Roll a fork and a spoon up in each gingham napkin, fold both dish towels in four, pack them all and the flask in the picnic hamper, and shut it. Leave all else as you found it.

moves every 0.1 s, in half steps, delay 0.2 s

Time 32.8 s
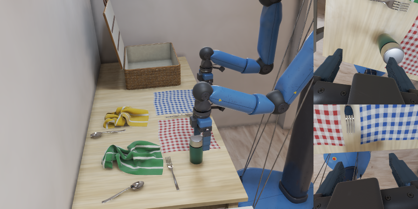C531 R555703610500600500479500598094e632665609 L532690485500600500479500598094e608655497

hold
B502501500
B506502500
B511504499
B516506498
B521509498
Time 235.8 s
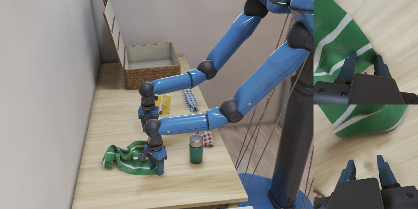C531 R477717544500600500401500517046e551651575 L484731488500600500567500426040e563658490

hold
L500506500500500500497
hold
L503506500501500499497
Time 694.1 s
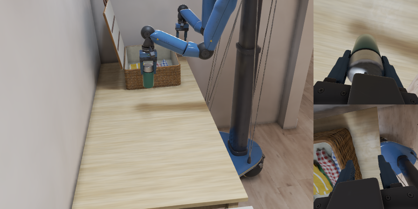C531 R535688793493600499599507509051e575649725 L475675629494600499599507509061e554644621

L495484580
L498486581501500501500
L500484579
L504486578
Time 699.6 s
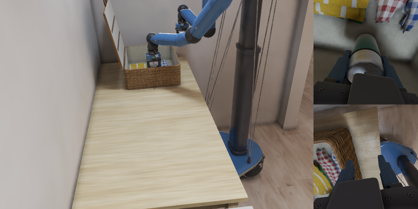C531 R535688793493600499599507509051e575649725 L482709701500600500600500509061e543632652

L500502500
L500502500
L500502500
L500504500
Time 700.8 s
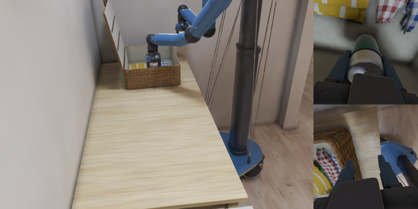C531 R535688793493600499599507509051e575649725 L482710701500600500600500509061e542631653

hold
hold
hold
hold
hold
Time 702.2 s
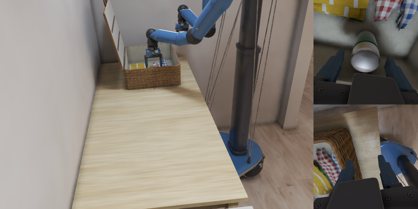C531 R535688793493600499599507509051e575649725 L482699701500600500600500509086e544633651

L493430487510500499500
L492442486508500500500
L495468491
hold
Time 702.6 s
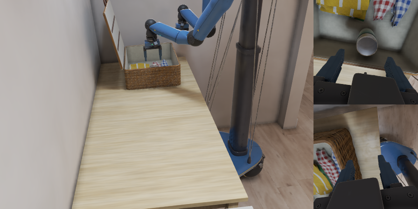C531 R535688793493600499599507509051e575649725 L481684699499600506600500509086e545635648

hold
hold
hold
hold
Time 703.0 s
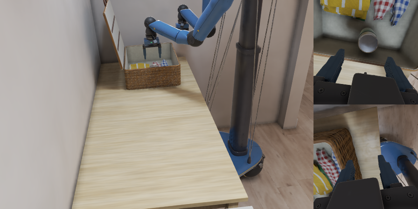C531 R535688793493600499599507509051e575649725 L481682699499600507600500509086e545635647

L500500500
hold
hold
L485472484515500502460
L470442468529500505460
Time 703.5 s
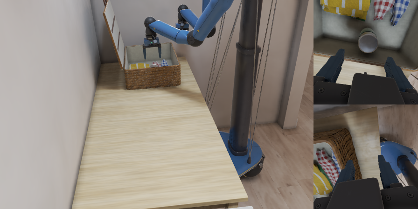C531 R535688793493600499599507509051e575649725 L481682699499600507600500509086e545635648

L466434460535500509460
L466436460535498509460
L463438463537498507460
L459440467535500506500
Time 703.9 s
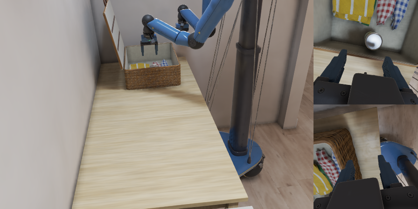C531 R535688793493600499599507509051e575649725 L475672693495597525600502510070e545637641

L457442469534498507500
L456444467534496507500
L455446466537496507500
L452446463537496507500
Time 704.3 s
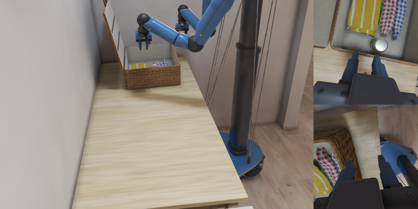C531 R535688793493600499599507509051e575649725 L467659686490586549599505512030e543638633

L451448464534496507500
L450448467534496507500
L450450472535496506500
L449452477535496506500
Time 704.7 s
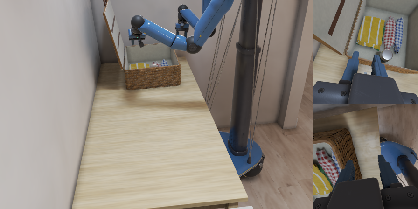C531 R535688793493600499599507509051e575649725 L455645677483567572598506517030e537636624

L447454484534494504500
L449456489534492501500
L451458491534490499500
L451460491534488496500
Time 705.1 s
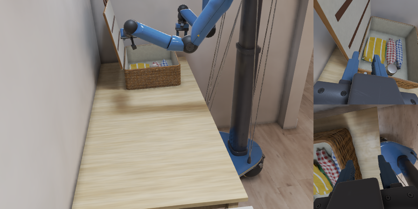C531 R535688793493600499599507509051e575649725 L445636673479548585598505521030e533633620

L449460489533488494500
L451464491531490493500
L455468490530490494500
L462472491527490494500
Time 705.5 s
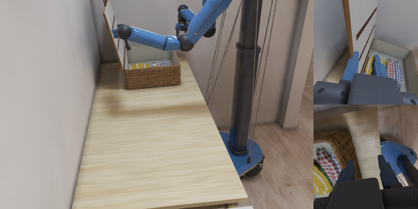C531 R535688793493600499599507509051e575649725 L434627670473526593596495529030e527629617

L471478495521492497500
L478484496517494498500
L489492497
hold
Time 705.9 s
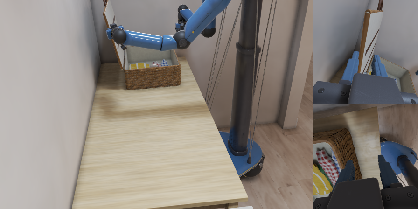C531 R535688793493600499599507509051e575649725 L425621669468508594593485533030e523626616

hold
hold
hold
L497500511
L492500521
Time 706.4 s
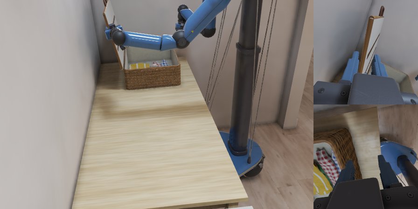C531 R535688793493600499599507509051e575649725 L423620668466505594593483534030e522625616

L489500532
L486502538500498500500
L486502540
L487502539
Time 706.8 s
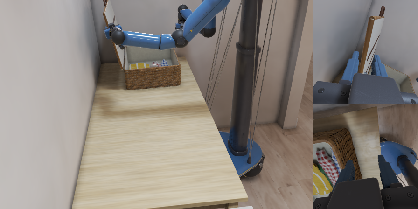C531 R535688793493600499599507509051e575649725 L421620674466504594593483534030e520623619

L487500539
L487500539
L489502529
L492500521
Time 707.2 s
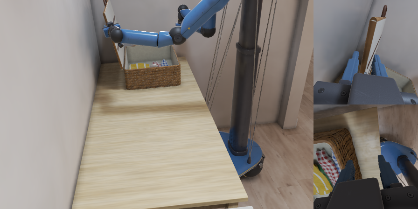C531 R535688793493600499599507509051e575649725 L418621681466504594592483535030e518621622

hold
L500500503
hold
hold
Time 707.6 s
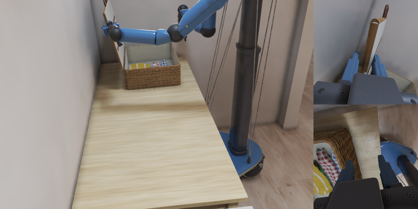C531 R535688793493600499599507509051e575649725 L417621686466504594592483535030e516619624

L511496500500502506500
L522494504500504508500
L534494504500506511500
L541492506499506517500
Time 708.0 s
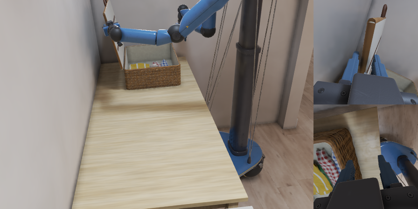C531 R535688793493600499599507509051e575649725 L418620687466504594593486534030e517620624

L546494506499508520500
L548494508499508520500
L546496506499508517500
L545498505499510517500
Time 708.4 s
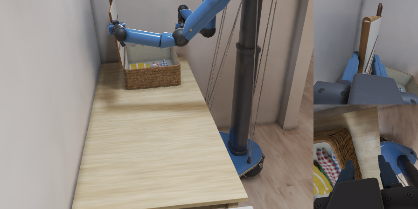C531 R535688793493600499599507509051e575649725 L427619688471501596596498529030e523625624

L545500505498510518500
L544500506496508517500
L545502505496508517500
L545504505498510518500
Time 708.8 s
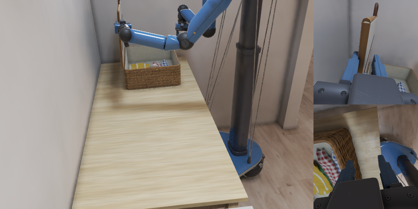C531 R535688793493600499599507509051e575649725 L438619689478499598597513522030e530631624

L545504505498510518500
L544506506496510517500
L544508506496510517500
L544510503496508517500
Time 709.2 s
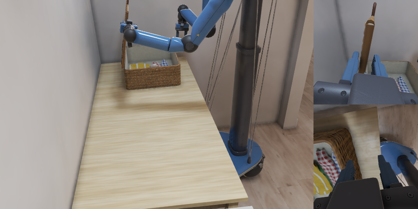C531 R535688793493600499599507509051e575649725 L447620690484498599596525516030e534634624

L544510503496508517500
L545512505496508517500
L545514505494508517500
L545516505494508517500
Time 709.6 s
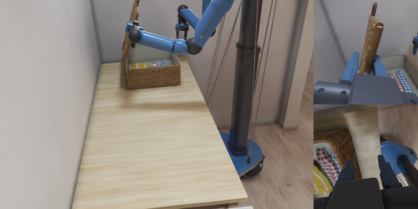C531 R535688793493600499599507509051e575649725 L457622691490500600592537509030e540637624

L545518505495508518500
L545520505495508518500
L542520505495508515500
L542520505495508515500
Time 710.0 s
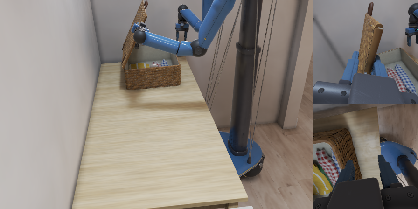C531 R535688793493600499599507509051e575649725 L467626692496503600587550502030e546641623

L538520503492508515500
L534520504494506514500
L527516503497506511500
L518512502497504508500
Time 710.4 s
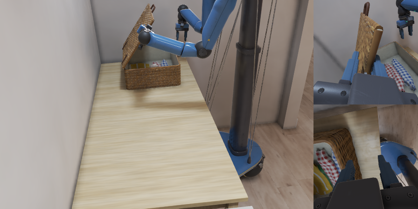C531 R535688793493600499599507509051e575649725 L476631693501508600580560494030e552643623

L510506502
hold
hold
hold
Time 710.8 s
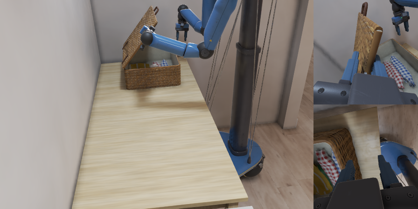C531 R535688793493600499599507509051e575649725 L479633693503510599577564491030e555644623

L504504502497502503526
L511508503495506507500
L520512506493508510500
L522516507491508511500
L525518507490508512500
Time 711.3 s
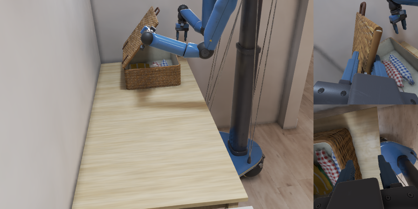C531 R535688793493600499599507509051e575649725 L481635694505513599574566488030e555644623

L525520507490510512500
L525522507491510514500
L527524505488510514500
L528526504487508512500
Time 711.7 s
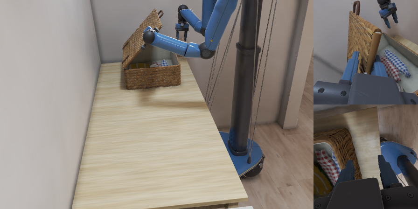C531 R535688793493600499599507509051e575649725 L487639695510521597566571478031e557645624

L528528501490508512500
L528530501490508512500
L527530503487508512500
L527530503487508512500
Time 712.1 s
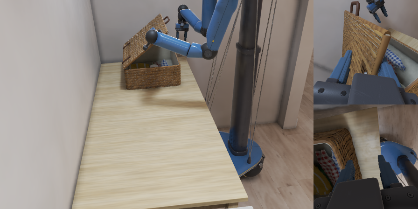C531 R535688793493600499599507509051e575649725 L493645696514531594557575467056e560646624

L525530504487508512500
L522532504487506512500
L522532504488506511500
L522532504488506511500
